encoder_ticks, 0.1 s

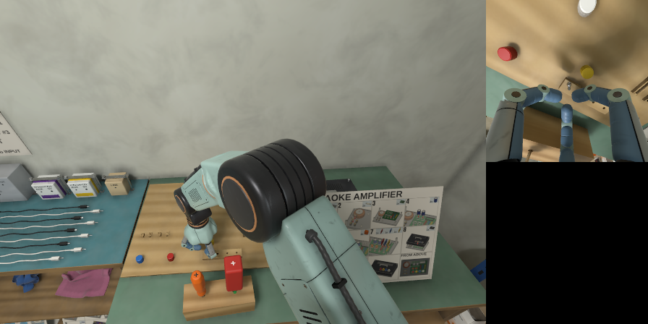R joints -35 47 88 -6 40 123, 447 325 56, -1 -1 -100, 10 -99 1, 18, tips 0 -17 132, 15 8 133, -15 8 133. Torso joints 301. Base. Camera 55 209 762, 75 -1 -66, -2 -100 0
1650,2585,3052,1984,2507,3450,18,0,-17,132,15,8,133,-15,8,133,301,0,0,2048

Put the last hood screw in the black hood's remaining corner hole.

1648,2586,3050,1984,2506,3682,18,0,-17,132,14,8,133,-14,8,133,301,0,0,2048
